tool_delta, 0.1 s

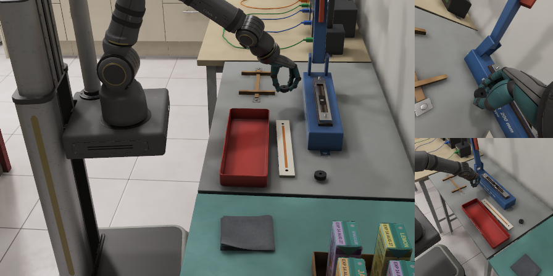R 193 666 1346, 1 100 1, 96 -1 27, 20, tips 12 24 104, 18 56 106, 4 57 105. Base. Camera 729, -2 52 85, 100 4 0

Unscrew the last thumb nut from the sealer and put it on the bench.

R498473525501499521485t503513496i499488496m500498500 B500500500
